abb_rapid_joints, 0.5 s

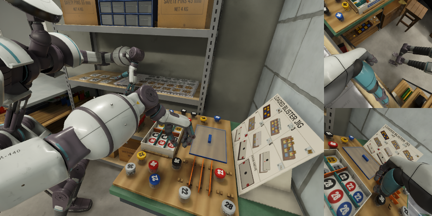R joints 99 59 -75 120 40 -69 62, 743 -212 937, 16 -1 -99, 98 7 16, 15, tips 21 40 153, 33 76 154, 8 76 155. L joints 57 77 -22 130 105 -104 20, 383 348 984, -73 14 -67, -51 53 67, 119, tips 21 14 152, 30 -130 154, 6 -130 154. Torso joints 409. Base. Camera 645 -735 1352, 3 90 -44, 100 -2 4
T_ROB_R: MoveAbsJ [99.0,58.7,-74.9,120.0,39.6,-68.9,61.8], vmax, fine, tool0;
T_ROB_R: g_MoveTo 15.3;
T_ROB_R: Set_thumb [21.2,40.3,153.2];
T_ROB_R: Set_index [33.4,76.1,154.4];
T_ROB_R: Set_middle [8.5,76.0,154.9];
T_ROB_L: MoveAbsJ [56.7,77.2,-22.3,129.8,105.4,-103.7,19.5], vmax, fine, tool0;
T_ROB_L: g_MoveTo 119.0;
T_ROB_L: Set_thumb [21.4,13.5,151.9];
T_ROB_L: Set_index [29.9,-129.6,153.6];
T_ROB_L: Set_middle [5.8,-130.1,154.5];
Set_torso [408.9];
Set_base [0.0,0.0,0.0];

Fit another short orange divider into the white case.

T_ROB_R: MoveAbsJ [97.5,57.0,-73.3,115.9,32.9,-81.1,76.3], vmax, fine, tool0;
T_ROB_R: Set_thumb [20.9,40.4,152.8];
T_ROB_R: Set_index [33.4,76.0,154.4];
T_ROB_R: Set_middle [8.5,76.4,155.0];
T_ROB_L: MoveAbsJ [56.6,77.2,-22.4,129.8,105.3,-103.6,19.5], vmax, fine, tool0;
Set_torso [409.8];
Set_base [0.0,-0.1,0.0];
